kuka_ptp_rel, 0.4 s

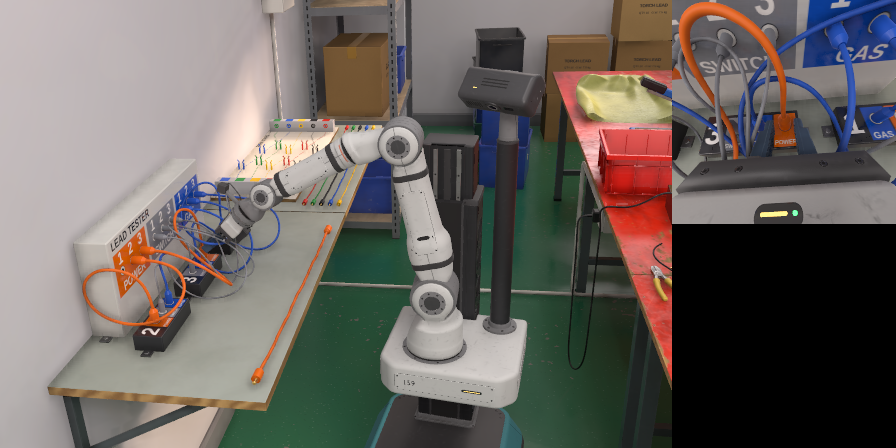R joints 85 6 113 11 12 -12, 119 -587 79, 10 -75 -65, -99 -14 0, 27. Torso joints 228. Base. Camera 1663 315 897, -86 -31 -41, -31 95 -5

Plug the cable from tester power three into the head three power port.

PTP_REL {A1 -3.35, A2 -9.83, A3 -1.74, A4 1.09, A5 13.97, A6 -5.16}
